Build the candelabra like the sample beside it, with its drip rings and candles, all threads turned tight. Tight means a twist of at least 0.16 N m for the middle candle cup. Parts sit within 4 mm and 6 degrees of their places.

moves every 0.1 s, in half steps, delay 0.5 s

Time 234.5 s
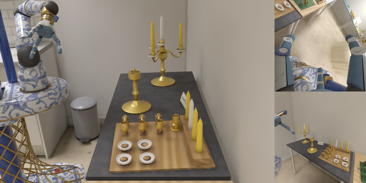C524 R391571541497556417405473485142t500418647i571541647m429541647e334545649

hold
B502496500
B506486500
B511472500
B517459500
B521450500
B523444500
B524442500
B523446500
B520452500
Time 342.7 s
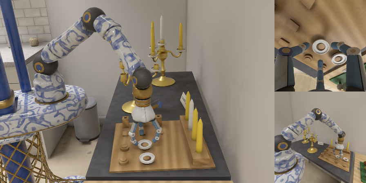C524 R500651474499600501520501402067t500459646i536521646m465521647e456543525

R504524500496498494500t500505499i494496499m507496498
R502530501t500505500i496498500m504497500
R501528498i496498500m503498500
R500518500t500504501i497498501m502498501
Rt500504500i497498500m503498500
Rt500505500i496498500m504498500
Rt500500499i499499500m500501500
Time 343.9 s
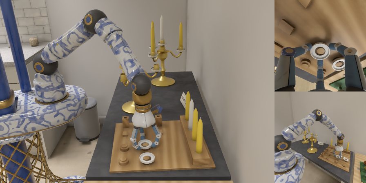C524 R500657474502600499521498402053t500466647i530517647m470517647e457545524

hold
R500476500
R497448501
R496416505
R493398508
R489386519
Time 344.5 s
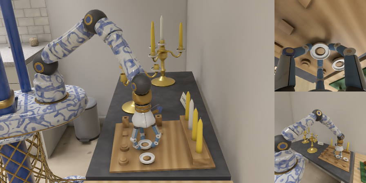C524 R500657474502600499521498402050t500467646i528517646m471516646e457545524

R480384531
R470388546499496502500
R461398558499490502500
R451412574499480502500
R445430584501472503500
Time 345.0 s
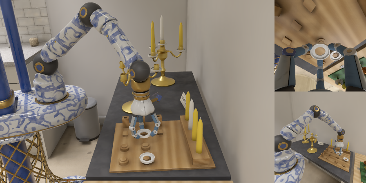C524 R500641475502600499521498402050t500467646i528517646m471516646e451536527

R439444595499466502500
R438458599499462502500
R440466604499460502500
R445470608499462502500
R452470612499462504500
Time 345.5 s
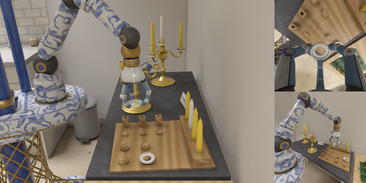C524 R491614487503600498528497404050t500467646i528517646m471516646e433519538

R461472618499460504500
R473474620499460504500
R482474619499464502500
R492476621499468502500
R499478623501472503500
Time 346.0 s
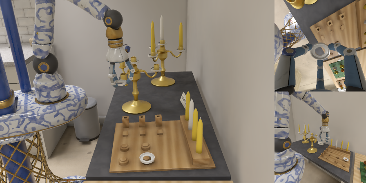C524 R476603513504600497557495418050t500467646i528517646m471516646e405508544

R509480625501482503500
R517482626502490501500
R521486627
R522492625
R523506623
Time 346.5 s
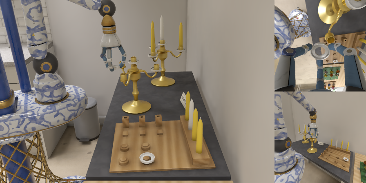C524 R469596544504600495580494440050t500467646i528517646m471516646e390507543

R520522614
R513542580
R506554541
R503540514
R500516504
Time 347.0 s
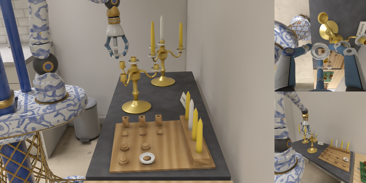C524 R473592576503600496585495448050t500467646i528517646m471516646e398508549

hold
hold
hold
hold
hold
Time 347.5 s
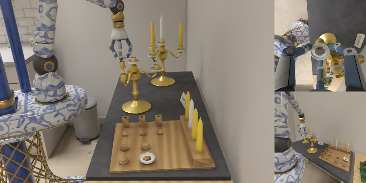C524 R476601593502600496585496448050t500467646i528517646m471516646e408510557

R500502500
R499506502498500499500
R499508502
R499510502
R499510502
R500510500501500498500
R500510500
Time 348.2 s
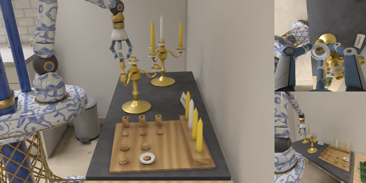C524 R476601593503600497585496448050t500467646i528517646m471516646e408510557

R501510498
R502510501
R500512500
R500512500
R501512498
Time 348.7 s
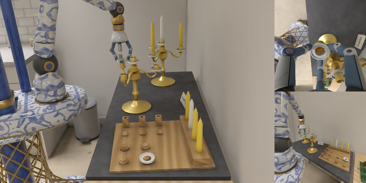C524 R476604594504600496585495448050t500467646i528517646m471516646e409510558

R501510498
R501510498
R501510498
R501512498
R501512498
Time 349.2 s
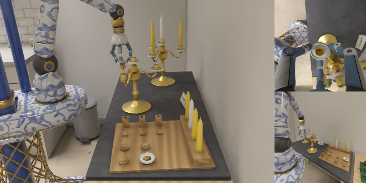C524 R476607594504600496585495448050t500467646i528517646m471516646e410510559

R501510498
R501508498
hold
hold
hold
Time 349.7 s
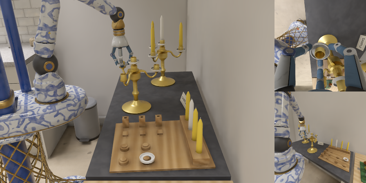C524 R476610593504600496585495448050t500467646i529516646m471516646e411511559

Rt500505499i493497498m507496498
Rt500501500i499500500m501500500
Rt500499500i501500500m499500500
Rt500499500i501501500m499501500
Rt500498500i502501500m498501500
Rt500498500i502502500m498502500
Rt500493500i506504500m494504500
hold
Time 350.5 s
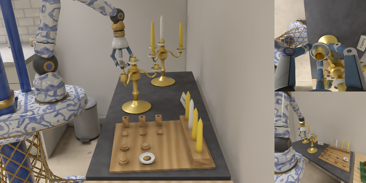C524 R476612593504600496585495448051t500466647i529517646m471516646e411511560

Rt500496500
hold
hold
hold
hold
hold
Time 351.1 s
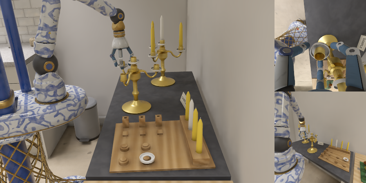C524 R476612593504600496585495448066t500458647i535520647m465520647e411511560

R500488500
R499468502
R500444500t500501500i499500500m501500500
R502424501
R510406491
R522392480
R542398460
R565420441
R582452424498500499500
